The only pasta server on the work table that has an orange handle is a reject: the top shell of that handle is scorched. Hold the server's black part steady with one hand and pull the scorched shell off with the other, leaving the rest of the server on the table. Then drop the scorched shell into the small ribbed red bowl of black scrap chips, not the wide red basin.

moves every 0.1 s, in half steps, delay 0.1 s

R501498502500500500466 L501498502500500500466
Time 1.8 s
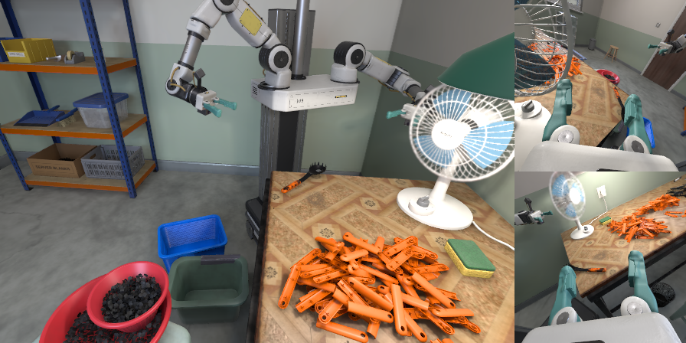C529 R480563456586522455453500412072e471486506 L620570466421507439439499579072e662556575

R502500495503502501500 L496498501
R506504483505504502500 L490500502501500497500
R513510461511510507500 L479502501504498494500
R522516439517516511500 L468502499508498493500
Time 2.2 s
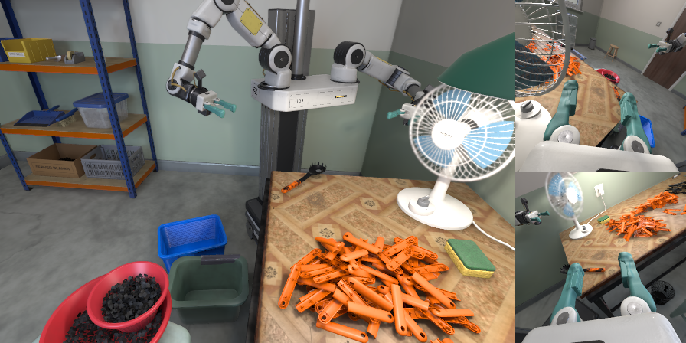C529 R481563453585525453451502413038e472486505 L619570466421508439439499579045e662555575

R530518425522522513500 L459502498509498490500
R531518423524526513500 L455502499509498490500
R531518429524526513500 L454500502509496488500
R531516433524528513500 L454502502509496488500
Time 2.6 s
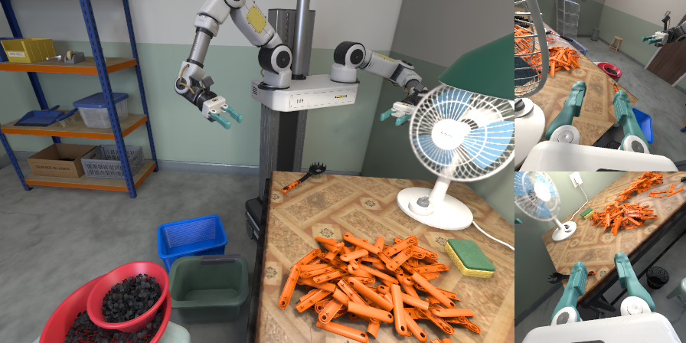C529 R487568438575539446438511422038e477483501 L610571465423518439438498578038e664549573

R533514439523530511500 L453502500509498488500
R533512443522530509500 L453502500509498490500
R533510450521530510500 L451500501509498490500
R532510454520532508500 L452502503509496490500
